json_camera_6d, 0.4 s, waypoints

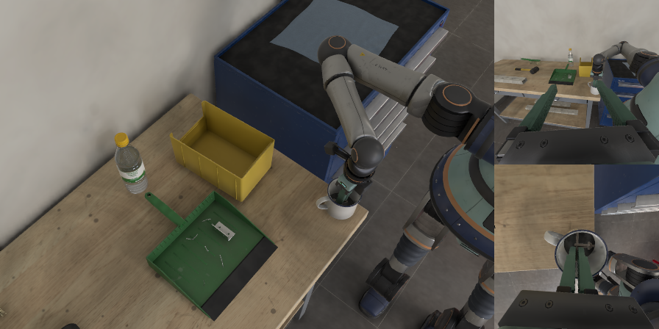R 243 86 1251, -7 49 87, 76 -54 37, 4. L 503 175 818, -84 -28 47, 49 -76 43, 80. Camera 2046, 1 -55 -83
{"right": {"position": [0.243, 0.086, 1.251], "rotation": [-0.651, -0.684, 0.328, 0.756, -0.544, 0.365], "gripper": 0.004}, "left": {"position": [0.503, 0.175, 0.818], "rotation": [-0.237, -0.589, -0.773, 0.492, -0.759, 0.427], "gripper": 0.080}}

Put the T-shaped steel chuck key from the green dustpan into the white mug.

{"right": {"position": [0.243, 0.086, 1.251], "rotation": [-0.654, -0.683, 0.327, 0.753, -0.543, 0.371], "gripper": 0.014}, "left": {"position": [0.503, 0.175, 0.818], "rotation": [-0.237, -0.589, -0.773, 0.493, -0.758, 0.427], "gripper": 0.080}}
